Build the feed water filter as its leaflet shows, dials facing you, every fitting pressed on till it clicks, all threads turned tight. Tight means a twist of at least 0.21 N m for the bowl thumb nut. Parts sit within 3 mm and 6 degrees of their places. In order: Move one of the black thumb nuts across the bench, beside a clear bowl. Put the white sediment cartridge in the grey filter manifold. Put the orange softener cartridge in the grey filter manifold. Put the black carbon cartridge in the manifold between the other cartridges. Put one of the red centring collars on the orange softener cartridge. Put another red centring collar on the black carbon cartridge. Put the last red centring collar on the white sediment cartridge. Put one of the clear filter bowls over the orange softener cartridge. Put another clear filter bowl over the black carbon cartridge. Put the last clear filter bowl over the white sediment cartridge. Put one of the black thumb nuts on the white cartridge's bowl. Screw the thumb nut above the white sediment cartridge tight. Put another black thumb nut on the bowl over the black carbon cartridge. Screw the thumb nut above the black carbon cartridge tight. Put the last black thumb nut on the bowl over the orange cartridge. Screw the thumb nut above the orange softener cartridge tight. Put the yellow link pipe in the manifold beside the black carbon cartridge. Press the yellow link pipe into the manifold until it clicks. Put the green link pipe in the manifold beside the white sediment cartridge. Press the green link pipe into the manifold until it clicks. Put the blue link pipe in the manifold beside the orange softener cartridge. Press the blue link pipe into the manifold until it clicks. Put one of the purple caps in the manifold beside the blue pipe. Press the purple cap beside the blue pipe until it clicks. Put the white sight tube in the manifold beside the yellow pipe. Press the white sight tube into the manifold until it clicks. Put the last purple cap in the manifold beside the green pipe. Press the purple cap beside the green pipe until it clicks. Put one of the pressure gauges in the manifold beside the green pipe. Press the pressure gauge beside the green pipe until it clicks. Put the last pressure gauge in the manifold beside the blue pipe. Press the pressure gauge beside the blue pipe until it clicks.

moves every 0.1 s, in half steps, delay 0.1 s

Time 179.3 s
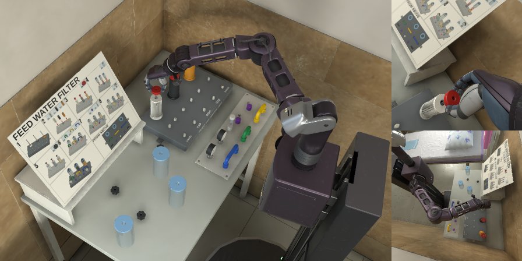C553 R487825534500600501402499519028t513517605i520557606m505558605r492536547l482535543e575761526

R502544498e488512497
R502528498e492510499
R500510498500500500500e498502498
R502500498
hold
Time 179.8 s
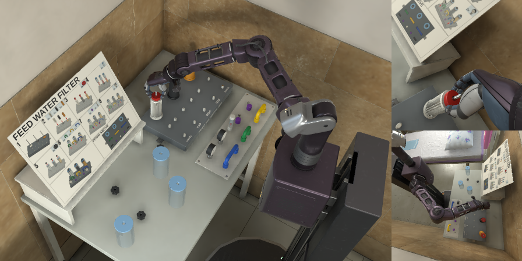C553 R487832534500600500402499519028t513517605i520557606m505558605r492536547l482535543e573764526

Rt500513497
Rt500507499i500496499m500497499
R502496496t501500500i500500501m500499500
R502494496t500498500i500502500m500502500
R502492498t500496500i500504500m500504500
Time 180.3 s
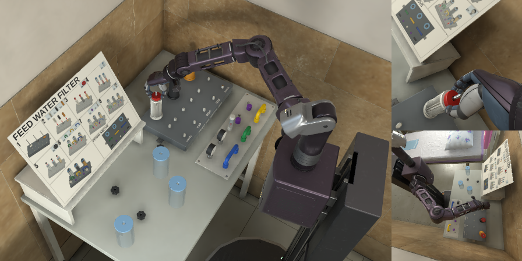C553 R487832534500600500402500519030t513515605i520558606m505558606r492536547l482535543e573764526

R502486494t500491500i500513499m500512500r500500501l500500501
R503474484t500479499i500524499m500523499r500497503l500499504
R505472458t500484499r500498505
R511478425t500490499m500513499r500499503l500499502
R513488401t500497500r500500502l501498503
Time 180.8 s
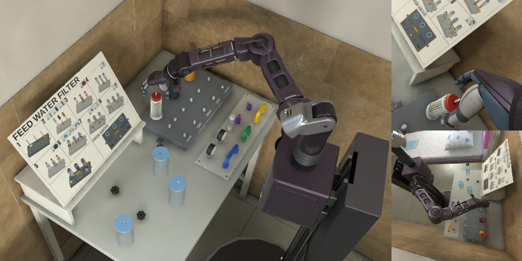C553 R488827529500600501402499519071t513497604i520581605m505580605r492534551l482534546e574762526

R514496393r500500502l501499503
R514502391l501499502
R514504391t500501500r500500502l500500501
R512504393r500500502l500500501e471496490
R512506393e463496487
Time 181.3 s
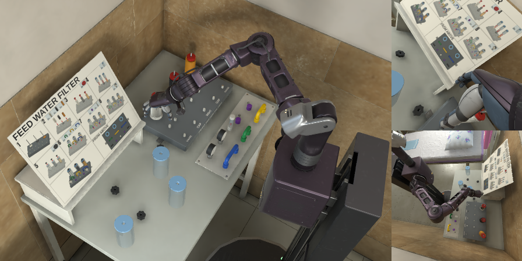C553 R491827502500600501402499519075t513496604i520583605m505583605r492534553l482532549e573760526

R512508393r500500502e457500483
R515512395498498498500l500501501e452506479
R511514407
R509518429
R507516455
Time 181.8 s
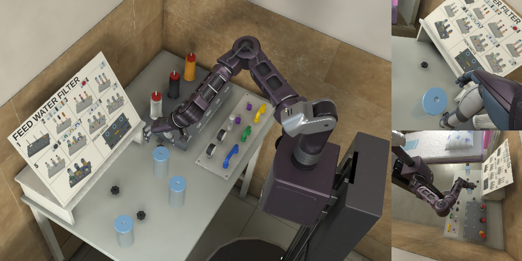C553 R494830478500600500402500518074t513496604i520583605m505583605r492534556l482533550e562761521

R505506480
hold
hold
R500500498
R500504498
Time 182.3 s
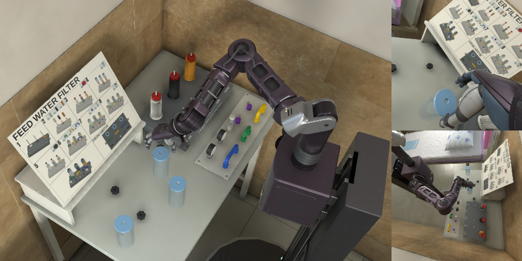C553 R495831474500600500402500518074t513496604i520583605m505583605r492534556l482533550e558763519

R500522496
R500542496500502502500
R500550496
R500546498e490526495
R502528498
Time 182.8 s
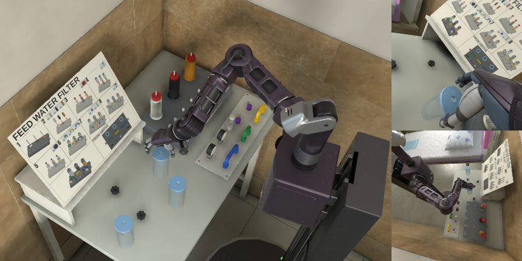C553 R495839474500600500402500519074t513496604i520583605m505583605r492534556l482533550e557767518

hold
hold
hold
Rt500506500i500494500m500494500
hold
Rt500506500i500494500m500494500
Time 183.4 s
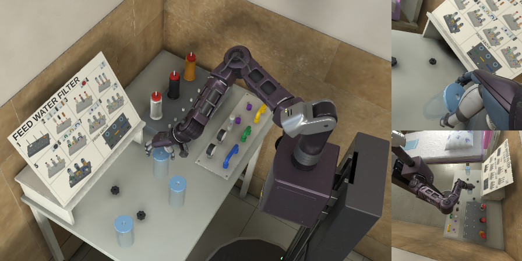C553 R495842474499600500402500519068t513499604i520580605m505580605r492534556l482533550e556769518

Rt500506500i500494500m500495500
Rt500506500i500493500m500495500
Rt500506500i500494500m500495500
Rt500501500i500499500m500495500
Rt500502500i500498500m501500500
Rt500508500i499495500m500498500r500500499l500500499
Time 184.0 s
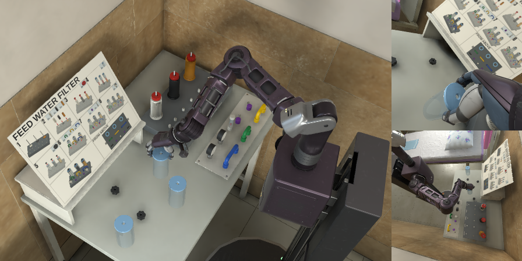C553 R495842474499600500402500519056t513504604i520573605m505572605r492534556l482533550e556769518

Rt500515499i499493500m500496499r500500497l500500498
Rt501518499i499492500m500493499l501500498
Ri499491500l501500498
R504486504i499490500m500492499r500500498l501500498
R511464513500502500500r500500498l500500498
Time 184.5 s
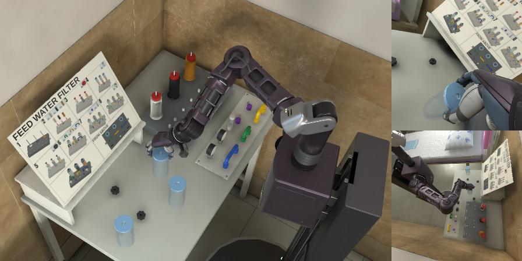C553 R495842474500600500402500519053t512507604i520572605m505573605r492534553l483533548e556769518

R522444535500506500500r500500498l500500498
R538436559500510500500
R550436577502512500500r500500498l500500498
R552440587502514500500e603470537
R551444591500514498500e602476527
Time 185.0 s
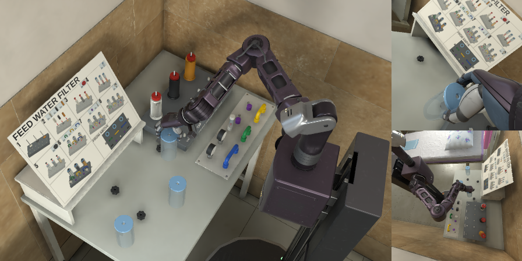C553 R503828487499600500403499526053t512506604i520572605m505572605r492533550l482533545e570763525

R549446591500514498500r499501498l500501498
R545448593500514500500
R541450597502514500500
R535452602502516500500
R531454602502516498500
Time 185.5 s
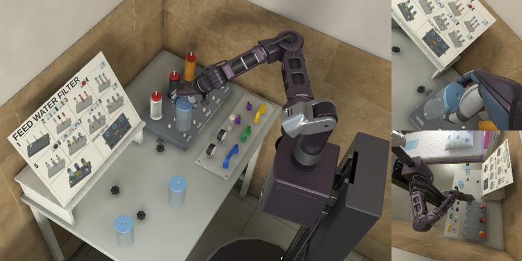C553 R514815512499600500407499538053t512506604i520572605m505572605r491534548l482534543e596761530

R525454602500514498500r500501499l500501499
R519456605500514500500
R516456607502514500500
R512458607502514500500
R508460608502514500500e498486498
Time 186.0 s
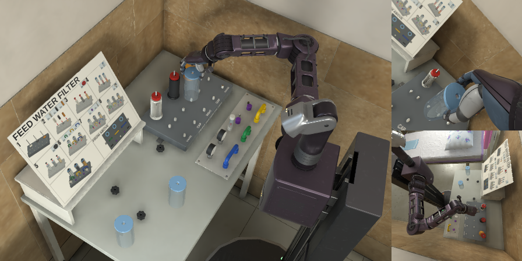C553 R520804539500600500413500549053t513506604i520572605m505572605r492535547l482535542e608764530

R504462610502514500500
R500462608502512500500
R498466610502512500500
R496470611502514500500
R494474611502514500500
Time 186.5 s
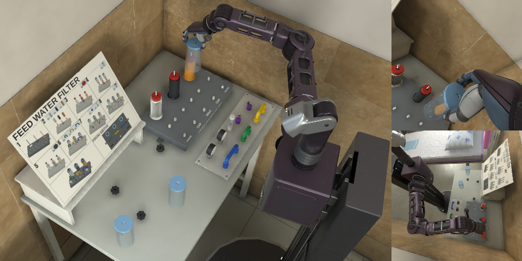C553 R521795568500600500419500559053t513506604i520572605m505572605r492535547l482535542e603759530

R493484599502512500500
R493500577502510500500
R495508546
R497506518
hold
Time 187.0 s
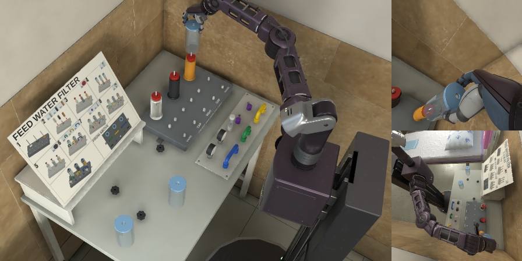C553 R520794588500600500424500565053t513506604i520572605m505572605r492535547l482535542e588756529

R502498496502502500500
hold
R500498496502500500500
R500498496
hold
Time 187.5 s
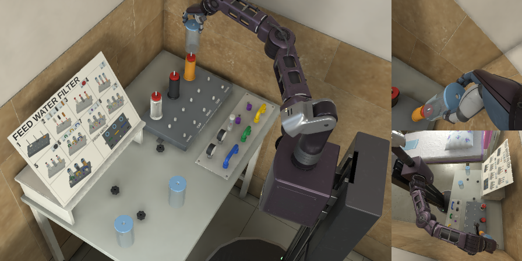C553 R519794588500600501424500565053t513506604i520572605m505572605r492535547l482535542e587757529

R502500496
R504510496498500504500
R504528496496500506500
R504552496
R504572496e508522503
R502586496e500524504
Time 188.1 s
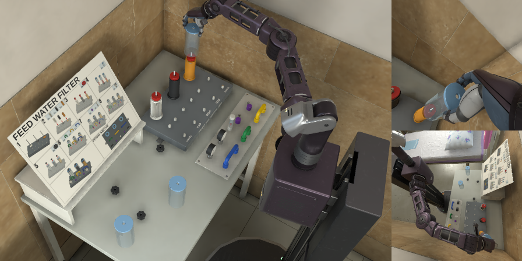C553 R520802588497600499424499565053t513506604i520572605m505572605r492535547l482535542e590760530

R502588496
R502588496
R502580496
R502560498
R502542498
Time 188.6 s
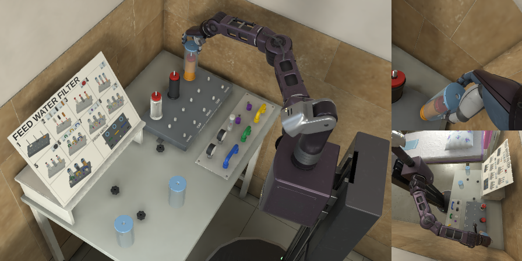C553 R520824587498600499424499565053t513506604i520572605m505572605r492535547l482535542e588768530

R500530496
R500526496
R502524496
R502522496
R502514496
